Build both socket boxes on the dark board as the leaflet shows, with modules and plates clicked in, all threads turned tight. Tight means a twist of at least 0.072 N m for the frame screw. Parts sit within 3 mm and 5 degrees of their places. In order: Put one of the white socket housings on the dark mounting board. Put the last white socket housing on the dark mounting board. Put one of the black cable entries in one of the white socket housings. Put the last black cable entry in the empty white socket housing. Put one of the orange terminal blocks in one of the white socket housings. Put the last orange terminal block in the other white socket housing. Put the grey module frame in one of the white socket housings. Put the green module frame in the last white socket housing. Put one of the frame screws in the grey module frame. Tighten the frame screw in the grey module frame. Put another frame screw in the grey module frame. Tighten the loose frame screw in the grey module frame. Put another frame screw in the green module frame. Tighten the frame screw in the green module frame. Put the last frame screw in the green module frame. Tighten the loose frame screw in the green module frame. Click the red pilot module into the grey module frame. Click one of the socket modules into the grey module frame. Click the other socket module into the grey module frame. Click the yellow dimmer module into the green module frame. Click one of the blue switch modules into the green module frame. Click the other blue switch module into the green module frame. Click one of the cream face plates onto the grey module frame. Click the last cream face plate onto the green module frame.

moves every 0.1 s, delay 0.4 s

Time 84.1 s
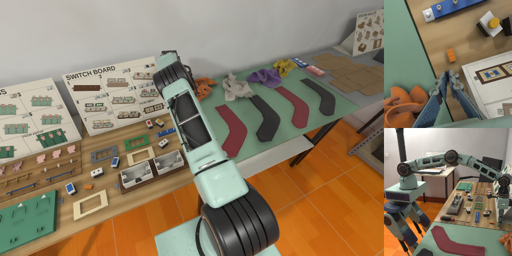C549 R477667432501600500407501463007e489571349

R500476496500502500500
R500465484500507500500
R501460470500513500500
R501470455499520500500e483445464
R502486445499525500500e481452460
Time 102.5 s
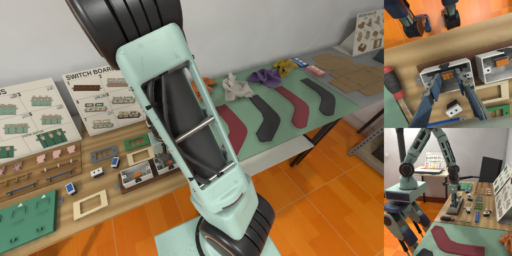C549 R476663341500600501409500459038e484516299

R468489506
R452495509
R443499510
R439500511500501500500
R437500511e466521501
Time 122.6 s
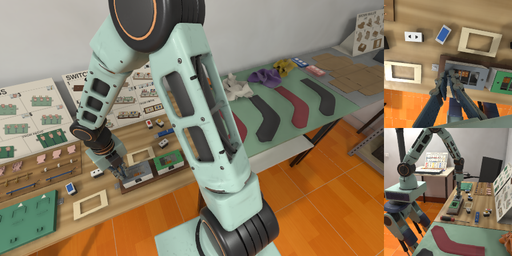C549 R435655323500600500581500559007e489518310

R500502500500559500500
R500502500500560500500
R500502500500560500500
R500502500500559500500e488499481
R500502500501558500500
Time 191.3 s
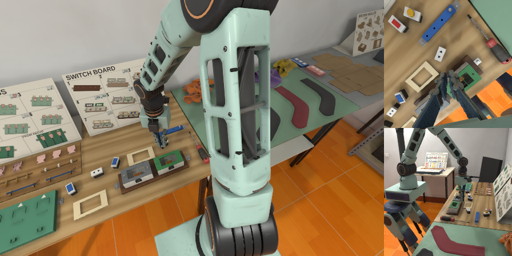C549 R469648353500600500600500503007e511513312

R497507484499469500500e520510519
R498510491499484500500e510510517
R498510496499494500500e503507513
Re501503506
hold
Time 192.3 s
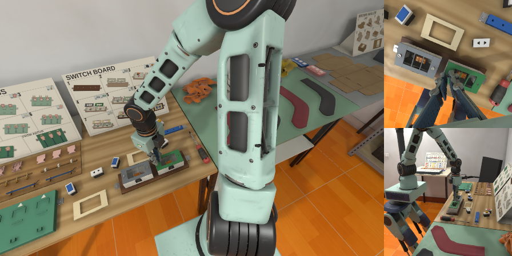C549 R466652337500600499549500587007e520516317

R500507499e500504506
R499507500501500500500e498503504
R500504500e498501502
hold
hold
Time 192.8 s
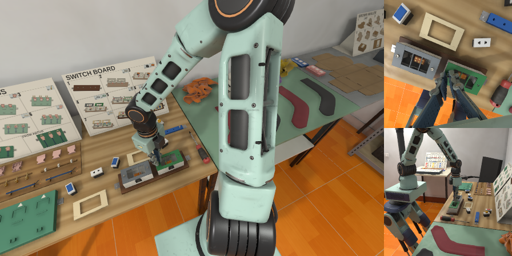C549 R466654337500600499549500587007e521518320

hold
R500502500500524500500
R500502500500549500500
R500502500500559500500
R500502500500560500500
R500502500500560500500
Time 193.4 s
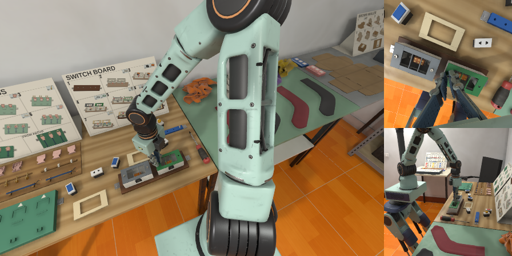C549 R466655337500600500549500587007e520519321

R500502500500560500500
R500502500500561500500
R500501500500560500500
R500501500500560500500
R500501500500561500500
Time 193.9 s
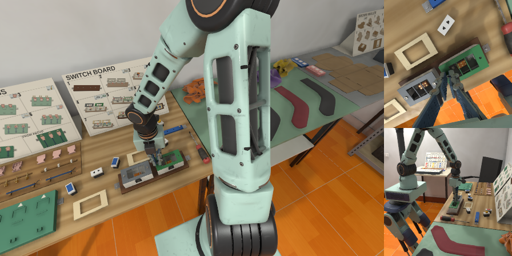C549 R466655337500600500600500505007e512514314

R500501500500561500500
R500501500500560500500
R499501500500560500500
R499501500500560500500
R499501500500560500500
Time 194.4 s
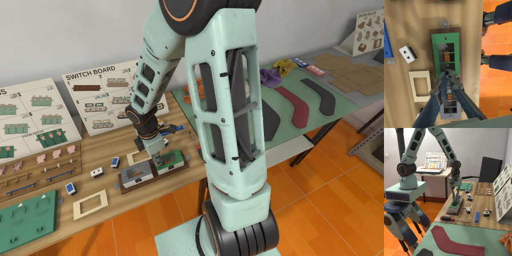C549 R466655337500600500549500413007e505512308

R500501500500560500500
R500501501500560500500
R500501501500560500500
R499501500500560500500
R499501500501560500500
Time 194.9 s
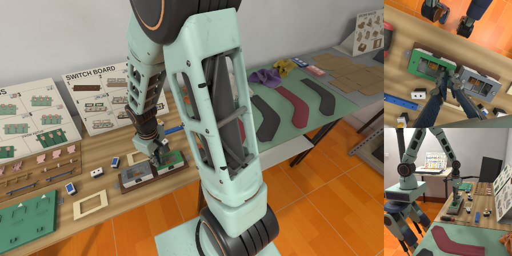C549 R466655337501600500443500418007e498511302

R500501500501560500500
R500501500500560500500
R500501500500559500500
R500501500500560500500
R500501500500560500500
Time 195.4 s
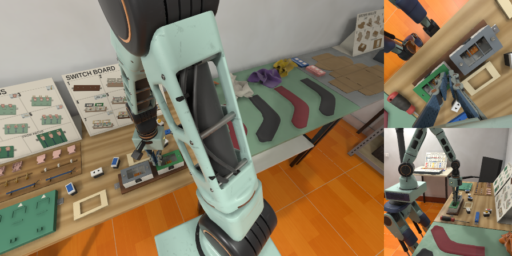C549 R466655337501600500401501515007e491511297

R500501500500559500500
R500501500500559500500
R500501500500559500500
R500501500500559499500
R500501500500560499500
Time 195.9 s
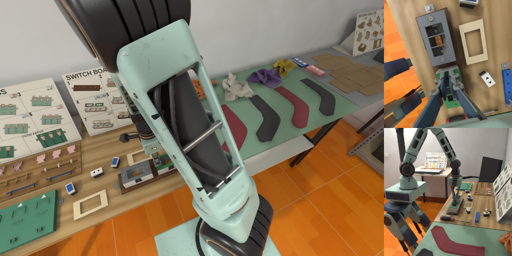C549 R466655337500600499470501595007e485512292

R500501500500560499500
R500501500500555500500e475512481
R500501500500535500500
hold
hold
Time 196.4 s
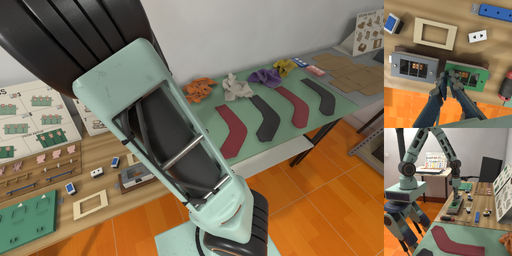C549 R466655337500600500580500561007e475515285

hold
R500501500500500500510
R500501500500500500508
hold
hold
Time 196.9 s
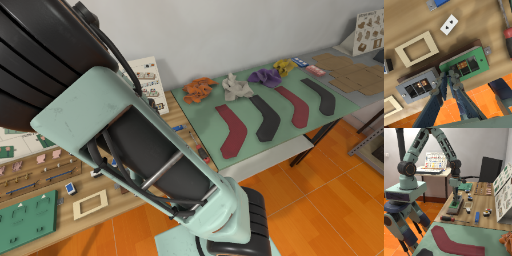C549 R466655337500600500597500523007e470518281

R500500500500486500500
R500499500500462500500
R500498500500445500500
R500498500500440500500
R500500500500440500500
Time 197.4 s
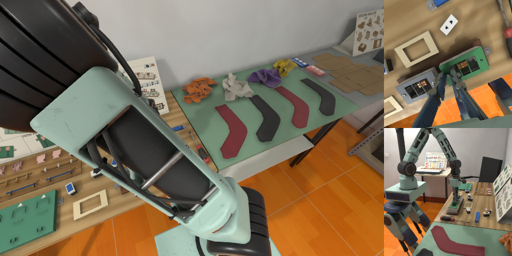C549 R466655337500600500597500522015e470518281

R500500500500441500500
R500500500500440500500
R500500500500441500500
R500500500500441500500
R500499500500441500500
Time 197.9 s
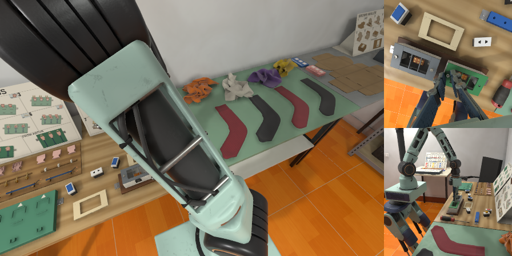C549 R466655337500600500541500591015e478514286

R500500500499440500500
R500500500499440500500
R500500500500441500500
R500500500500441501500
R500500500500440500500
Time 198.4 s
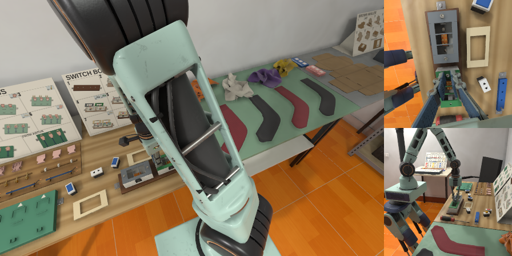C549 R466655337501600500427500568015e487512293

R500500500500440500500
R500500500500440500500
R500500500500441500500
R500500500500440500500
R500500500500440499500
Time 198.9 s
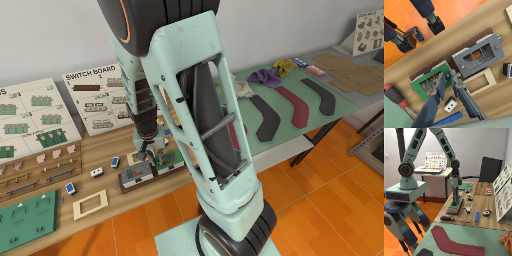C549 R466655337500600500403500475015e493511297

R500500500500440499500
R500500500499441500500
R501501500499441500500
R500501500500441500500
R500500500500441500500
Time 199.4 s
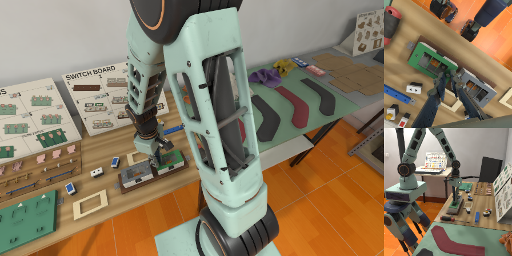C549 R466655337501600500481501402015e499511303

R500500500500440500500
R500500500500440501500
R500500500500440500500e512503510
R500500500500441500500
R499501500500440500500
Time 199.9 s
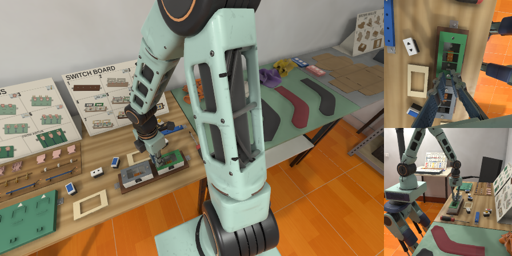C549 R466655337501600500580499440015e506512308

R500501500500441500500
R500501500500440500500
R500500500500454500500e520511517
R500500500500478500500
R500500500500495500500
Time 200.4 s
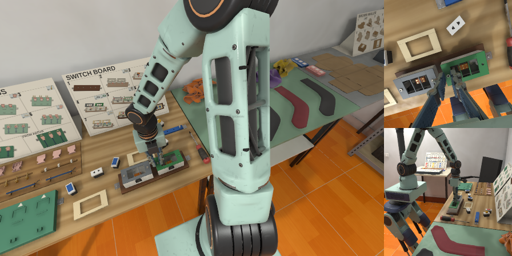C549 R466655337500600500589500546015e513515315

hold
hold
R501500501500500500484
hold
R500500500
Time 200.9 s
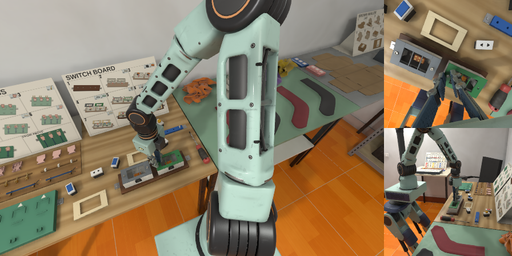C549 R466655337500600500543500590015e520518321

hold
hold
hold
R500500500500514500500
R500500500500538500500
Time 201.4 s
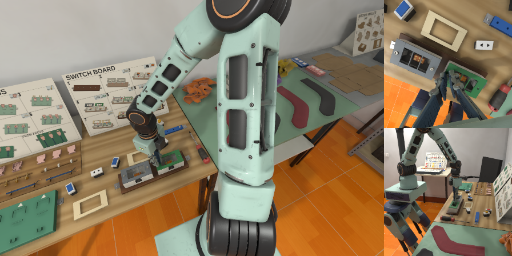C549 R466655337500600500543500590008e520518321

R500500499500554500500
R500500499500559500500
R500500500500559500500
R500500500500560500500
R500500500500560500500
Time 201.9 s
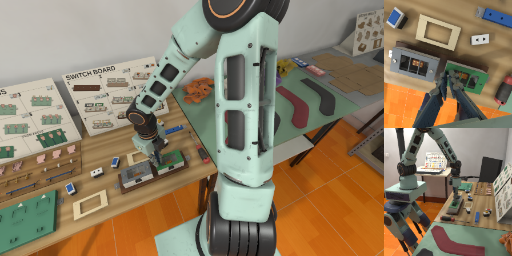C549 R466655337500600500565500576007e518517319

R500500500500560500500
R500500500500560500500
R500500500500560500500
R500500500500560500500
R500500500500560500500
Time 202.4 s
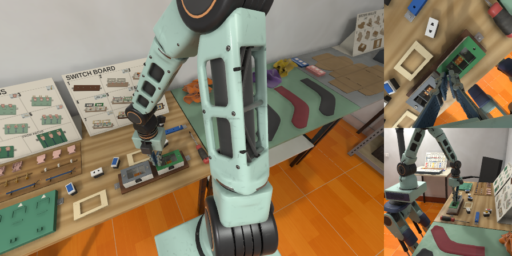C549 R466655337500600500597500476007e510514312

R500500500500559500500
R500500500500560500500
R500500500500560499500
R500500500500559499500
R500500500500559500500
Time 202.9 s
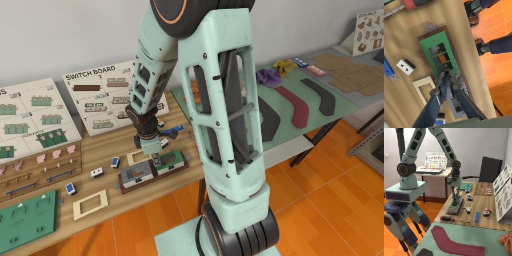C549 R466655337500600500520500402007e502512306

R500500500500559500500
R501500499500560500500
R500500500500560500500
R500500500500559500500
R500500500500559500500
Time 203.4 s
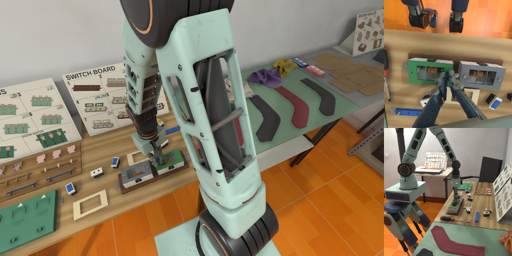C549 R466655337500600500421500439007e496511301

R500500500500560500500
R500500500500559499500
R500500500500560499500
R500500500500560500500
R500500500500560500500
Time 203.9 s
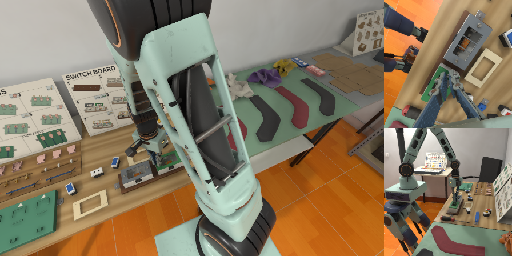C549 R466655337500600500416500554007e488512295

R500500500500559500500
R500500500500559500500
R500500500500560500500
R500501500500560500500
R500501500500559499500e478510483
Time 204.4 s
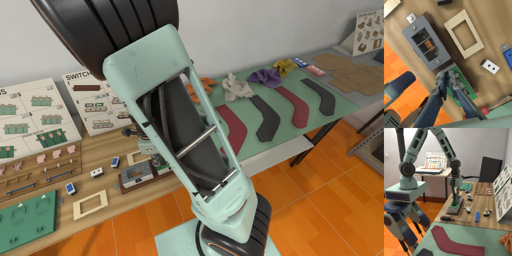C549 R466655337500600500513500599007e481513289

R500500499500546500500e477512482
R500500500500522500500
hold
R500500500500500500500
R500500500
